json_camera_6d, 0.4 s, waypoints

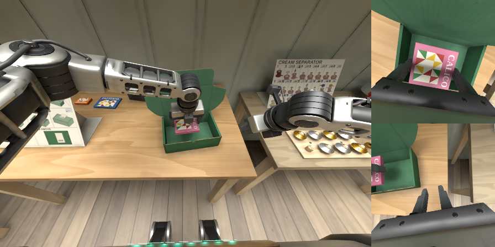R 230 15 454, -9 21 97, 97 -18 13, 26. L 1 -5 528, -4 45 89, 99 -12 11, 98. Base. Head -2 48. Camera 511, 0 -66 -75
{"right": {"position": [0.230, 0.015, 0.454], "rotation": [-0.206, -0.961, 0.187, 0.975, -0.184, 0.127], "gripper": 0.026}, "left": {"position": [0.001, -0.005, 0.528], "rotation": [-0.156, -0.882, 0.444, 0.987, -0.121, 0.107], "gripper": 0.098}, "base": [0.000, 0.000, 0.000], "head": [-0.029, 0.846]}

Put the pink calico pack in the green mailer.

{"right": {"position": [0.231, 0.015, 0.454], "rotation": [-0.206, -0.961, 0.187, 0.975, -0.184, 0.128], "gripper": 0.026}, "left": {"position": [0.018, -0.012, 0.539], "rotation": [-0.156, -0.886, 0.436, 0.987, -0.122, 0.106], "gripper": 0.090}, "base": [0.000, 0.000, 0.000], "head": [-0.031, 0.845]}
